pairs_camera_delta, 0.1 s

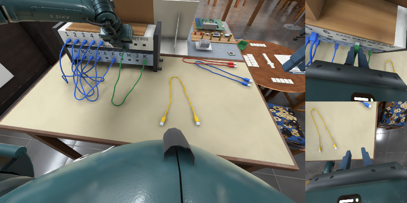R 355 -89 323, 0 47 88, 100 -2 1, 31. L -121 -246 577, 9 3 100, 99 11 -9, 13. Base. Head 8 52. Camera 462, 0 -62 -79

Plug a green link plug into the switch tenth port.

R: position x=+0 y=+0 z=+1 | L: position x=+1 y=-5 z=+4 rotation rx=+0.3 ry=+0.2 rz=+0.0 grip=-13 | base forward=+0 left=+0 turn_left=+0.0
